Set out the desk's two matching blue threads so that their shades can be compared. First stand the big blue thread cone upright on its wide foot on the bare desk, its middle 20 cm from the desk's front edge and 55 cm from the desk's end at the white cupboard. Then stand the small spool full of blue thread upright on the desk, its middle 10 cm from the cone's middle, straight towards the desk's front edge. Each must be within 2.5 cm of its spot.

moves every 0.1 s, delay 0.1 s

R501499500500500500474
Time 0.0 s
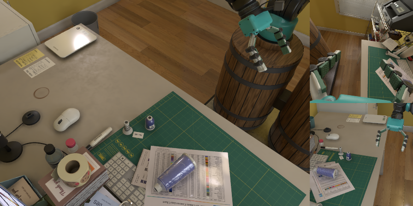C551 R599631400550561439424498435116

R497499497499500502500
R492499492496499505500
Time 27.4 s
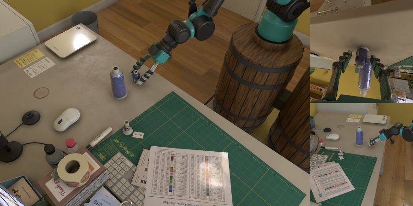C551 R489697453432567469542500409060

R526474512
R529467514
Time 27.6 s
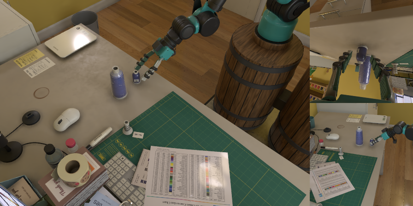C551 R494692456432567469542500409060

R528465513
R524467511
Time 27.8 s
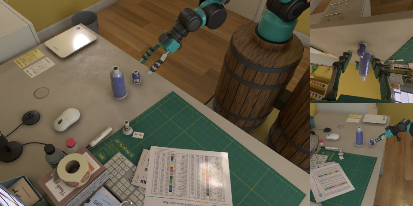C551 R501684459433567469542500409060

R518472509
R514478507
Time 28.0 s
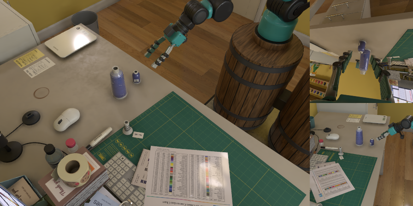C551 R505678461433567469542500409060

R509486504
R504493501
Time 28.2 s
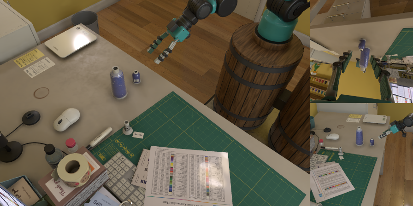C551 R507675462433567469542500409060

hold
hold
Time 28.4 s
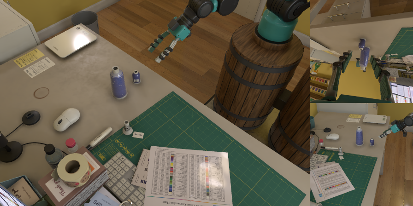C551 R507675461433567469542500409060

hold
hold
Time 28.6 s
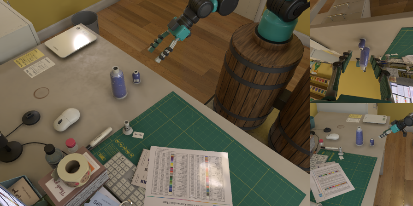C551 R507675461432567469542500409060

hold
hold
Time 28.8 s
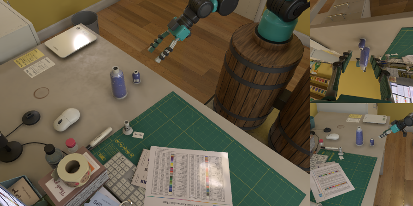C551 R507675461432567469542500409060

hold
hold
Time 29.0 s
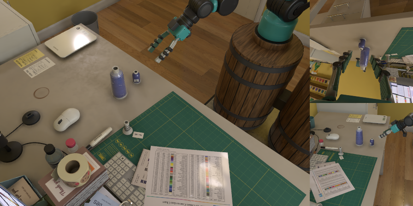C551 R507675461432567469542500409060

done
